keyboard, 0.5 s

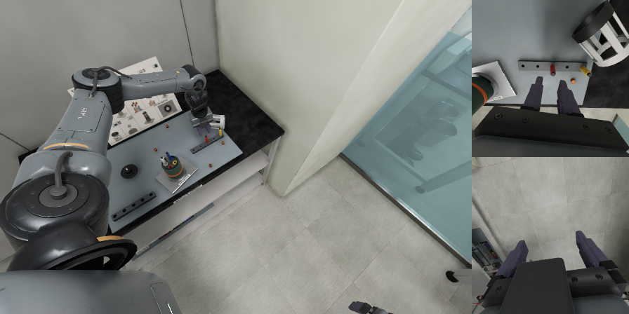R 414 788 -142, 0 100 0, 58 0 -82, 94. L -150 723 569, 0 100 -1, 90 0 45, 30. Base. Head 55 59. Camera 1625, 0 86 51, 100 0 0

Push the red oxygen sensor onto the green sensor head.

L> d2 f18 w3 e5
